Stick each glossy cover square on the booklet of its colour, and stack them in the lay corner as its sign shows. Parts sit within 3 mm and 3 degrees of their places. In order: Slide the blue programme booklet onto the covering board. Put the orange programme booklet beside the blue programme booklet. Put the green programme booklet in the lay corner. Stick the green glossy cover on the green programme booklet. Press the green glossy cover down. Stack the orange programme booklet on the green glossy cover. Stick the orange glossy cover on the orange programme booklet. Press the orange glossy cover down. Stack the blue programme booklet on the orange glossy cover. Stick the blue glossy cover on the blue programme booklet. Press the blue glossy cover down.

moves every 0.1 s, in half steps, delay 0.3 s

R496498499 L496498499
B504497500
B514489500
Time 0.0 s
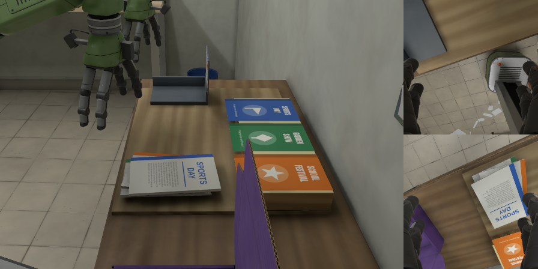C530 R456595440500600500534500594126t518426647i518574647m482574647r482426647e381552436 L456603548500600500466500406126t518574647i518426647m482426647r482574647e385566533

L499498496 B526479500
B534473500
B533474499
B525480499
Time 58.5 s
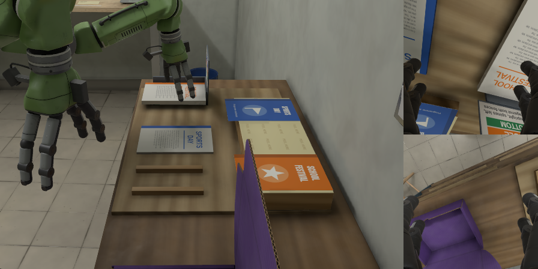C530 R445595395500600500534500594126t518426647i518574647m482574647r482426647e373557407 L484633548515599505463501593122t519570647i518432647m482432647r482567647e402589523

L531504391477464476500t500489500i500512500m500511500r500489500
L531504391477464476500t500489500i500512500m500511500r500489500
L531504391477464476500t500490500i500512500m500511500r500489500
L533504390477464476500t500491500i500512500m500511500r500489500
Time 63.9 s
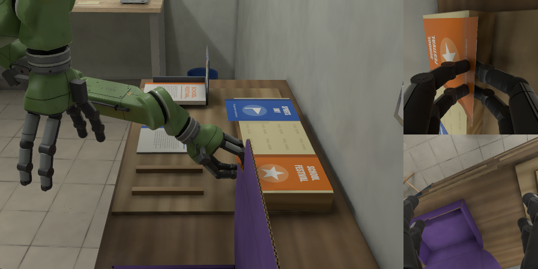C530 R445595395500600500534500594126t518426647i518574647m482574647r482426647e373557407 L524644457578563502437578498000t518504645i518492646m482492646r482504645e405596487

L522460501
L532442503
L540424502
L550408502
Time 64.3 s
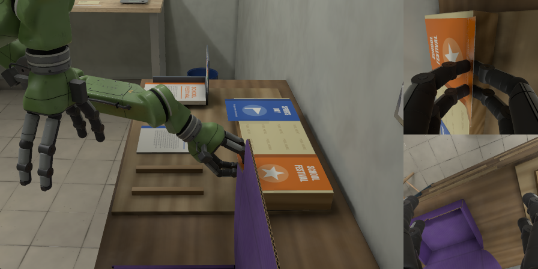C530 R445595395500600500534500594126t518426647i518574647m482574647r482426647e373557407 L525642457577564502436577498000t518504645i518493646m482493646r482504645e406595486

L556404503i500524486r500484492
L550394504
L540398504
L527392510
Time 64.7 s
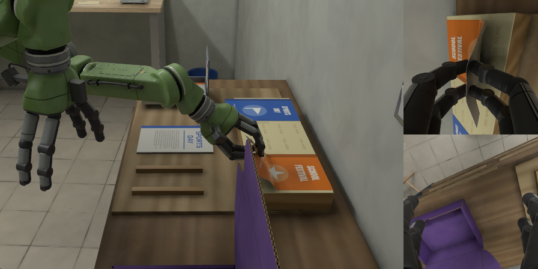C530 R445595395500600500534500594126t518426647i518574647m482574647r482426647e373557407 L533629457577564502436577498000t518504645i518493646m482493646r482504644e414587485

L507410519
L489422531
L475442543
L459462556
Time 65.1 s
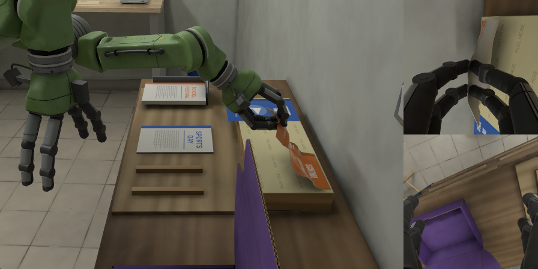C530 R446595395500600500534500594126t518426647i518574647m482574647r482426647e372557407 L543609458577564502436577498000t519505645i518494646m482494646r482505645e422574484

L447474571
L435488583
L429496592
L427500594
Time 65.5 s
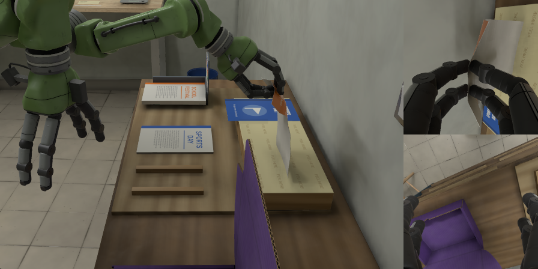C530 R445595395500600500534500594126t518426647i518574647m482574647r482426647e372557407 L539595466577564502436577498000t519505645i518494646m482494646r482505645e419574488

L427502594
L427502594
L427504594
L429504594
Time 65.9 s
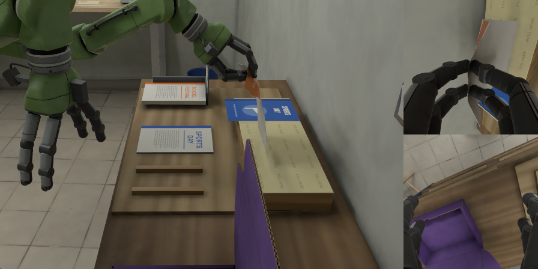C530 R445595395500600500534500594126t518426647i518574647m482574647r482426647e373557407 L526594484577564501436577498000t519505645i518494646m482494646r482505645e407583498

L427504596
L427502596
L427502596
L431502595
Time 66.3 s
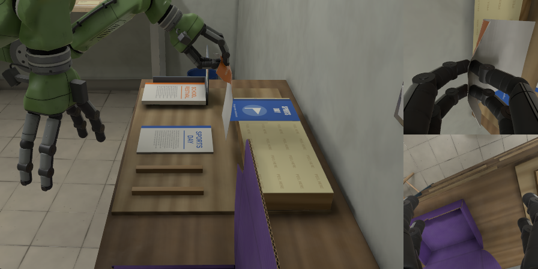C530 R445595395500600500534500594126t518426647i518574647m482574647r482426647e373557407 L511594503577564501436577498000t519505645i518494646m482494646r482505645e394590506

L435504595
L442508598
L452508602
L464510606502500500500
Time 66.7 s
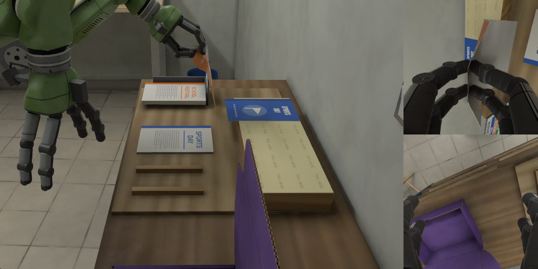C530 R445595395500600500534500594126t518426647i518574647m482574647r482426647e373557407 L497594523577564501436577498000t519505645i518494646m482494646r482505645e382593512

L473512607
L485516609
L495514609
L501514601
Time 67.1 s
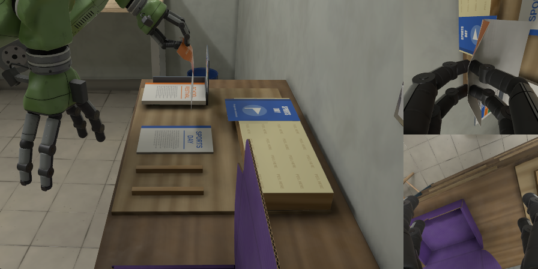C530 R445595395500600500534500594126t518426647i518574647m482574647r482426647e373557407 L487596544577564501436577498000t519505645i518494646m482494646r482505645e377594517

L501512589
L499510573
L499508557
L498504538
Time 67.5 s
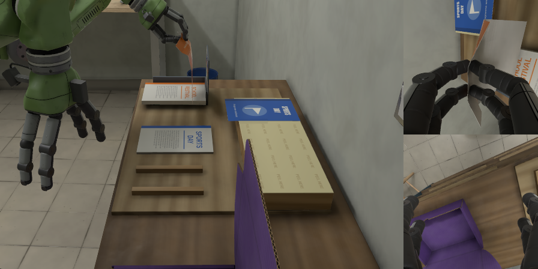C530 R445595395500600500534500594126t518426647i518574647m482574647r482426647e373557407 L486599567577564501436577499000t519505645i518494646m482494646r482505645e381593526

L498502524
hold
L498498502
hold
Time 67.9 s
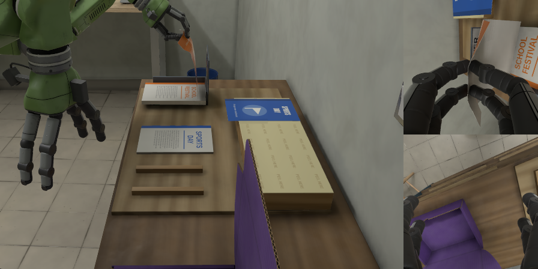C530 R445595395500600500534500594126t518426647i518574647m482574647r482426647e373557407 L486602579577564501436577498000t519505645i518494646m482494646r482505645e384591532

hold
hold
L496498497
hold
